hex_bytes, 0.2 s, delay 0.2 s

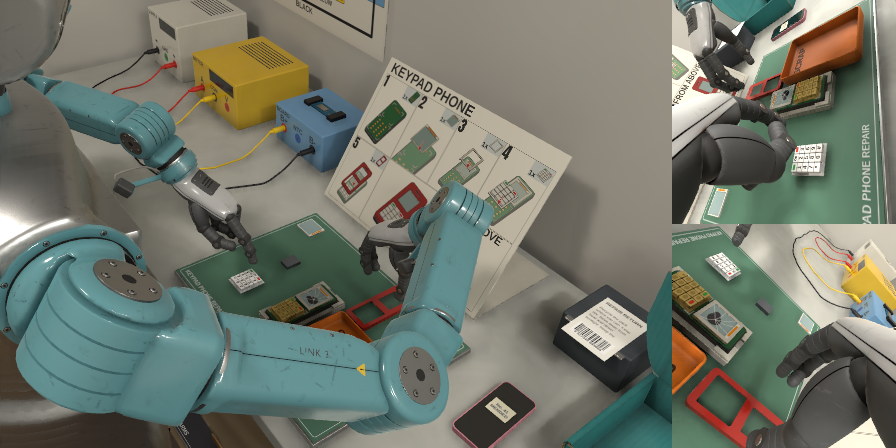R 104 712 771, -1 100 2, -59 -2 80, 56, tips 15 11 125, 21 82 125, 4 82 126. L -165 710 835, 4 100 -1, -96 4 26, 0, tips 33 -77 95, 29 -110 121, 5 -40 64. Base. Camera 789, 2 62 79, 100 -4 0

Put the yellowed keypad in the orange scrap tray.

8008008008008008004E77FF7497EF7D18B77F080D6CC689800800800800800800FFF800800800800800800800800800800800800
